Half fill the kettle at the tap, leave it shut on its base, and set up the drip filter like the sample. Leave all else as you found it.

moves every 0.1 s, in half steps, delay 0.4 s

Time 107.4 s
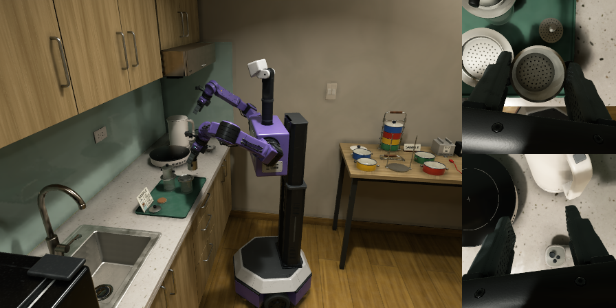C523 R434647780446582519533500594055e527651795 L437681646453587515531500595057e496614561

hold
hold
hold
hold
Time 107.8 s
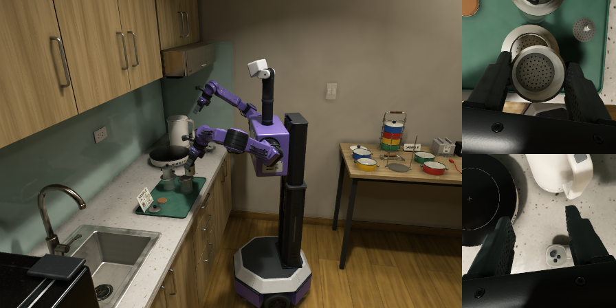C523 R434647780446582519533500594055e527651795 L436683632453587514528500596057e501617552

hold
hold
L500500500
L498500501
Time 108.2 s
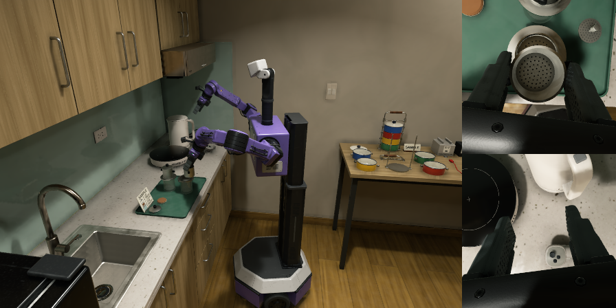C523 R434647780446582519533500594055e527651795 L435683632453587514528500596057e501617552

L484504506
L470508511
L466514512
L468516510
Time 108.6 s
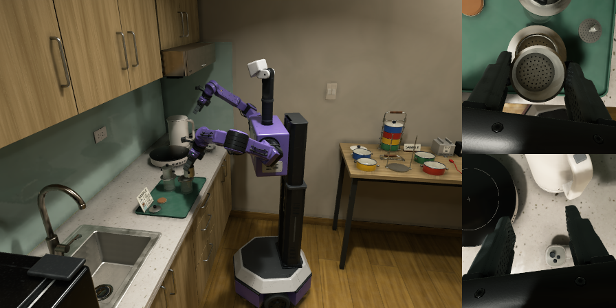C523 R434647780446582519533500594055e527651795 L435683632453587514528500596057e501617552

L480516507
L489516503
L498516501
L500516500
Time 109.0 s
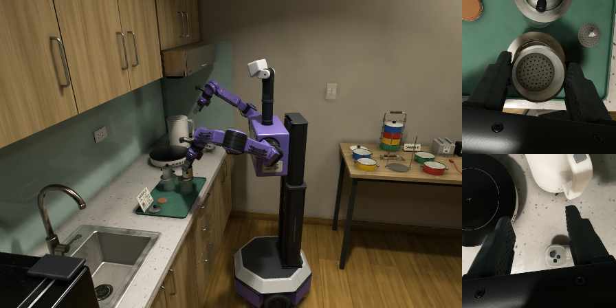C523 R434647780446582519533500594055e527651795 L431685633453587514528500596057e498618555

hold
hold
hold
hold
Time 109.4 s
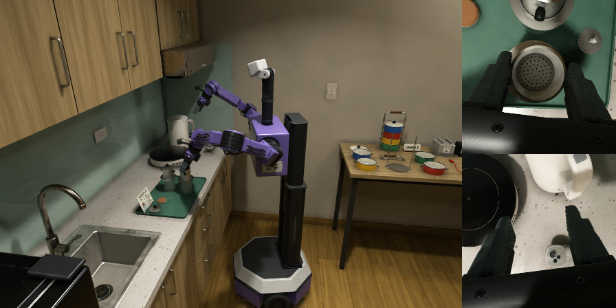C523 R434647780446582519533500594055e527651795 L429687634453587514528500596057e496618556

hold
hold
hold
hold
